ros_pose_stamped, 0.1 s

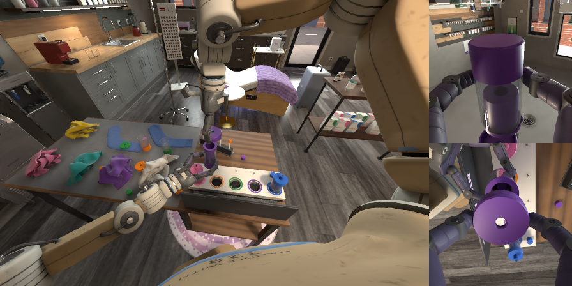R 400 -139 1210, -1 2 -100, 78 -63 -2, 53, tips 0 -34 146, 0 35 146. L 405 -129 1081, 35 -94 0, 94 35 0, 42, tips 0 27 145, 0 -31 146. Base. Head -22 46. Camera 78 -13 1514, 65 -27 -71, -38 -93 1
right_pose: {position: {x: 0.4005, y: -0.1387, z: 1.2102}, orientation: {x: -0.903, y: -0.429, z: 0.002, w: 0.012}}
right_gripper: {position: 0.0525}
right_thumb: {thumb_x: 0.0000, thumb_y: -0.0345, thumb_z: 0.1456}
right_index: {index_x: 0.0000, index_y: 0.0346, index_z: 0.1461}
left_pose: {position: {x: 0.4054, y: -0.1290, z: 1.0809}, orientation: {x: 0.402, y: 0.581, z: -0.403, w: 0.582}}
left_gripper: {position: 0.0419}
left_thumb: {thumb_x: 0.0000, thumb_y: 0.0273, thumb_z: 0.1451}
left_index: {index_x: 0.0000, index_y: -0.0312, index_z: 0.1457}
base: {forward: 0.0000, left: 0.0000, turn_left: 0.000}
head: {pan: -0.385, tilt: 0.801}

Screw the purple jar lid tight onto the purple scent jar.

right_pose: {position: {x: 0.4008, y: -0.1388, z: 1.2102}, orientation: {x: -0.903, y: -0.429, z: 0.003, w: 0.012}}
right_gripper: {position: 0.0376}
right_thumb: {thumb_x: 0.0000, thumb_y: -0.0123, thumb_z: 0.1399}
right_index: {index_x: 0.0000, index_y: 0.0026, index_z: 0.1362}
left_pose: {position: {x: 0.4053, y: -0.1294, z: 1.0811}, orientation: {x: 0.403, y: 0.581, z: -0.403, w: 0.582}}
left_gripper: {position: 0.0274}
left_thumb: {thumb_x: 0.0000, thumb_y: -0.0011, thumb_z: 0.1334}
left_index: {index_x: 0.0000, index_y: 0.0118, index_z: 0.1268}
base: {forward: 0.0002, left: 0.0002, turn_left: 0.000}
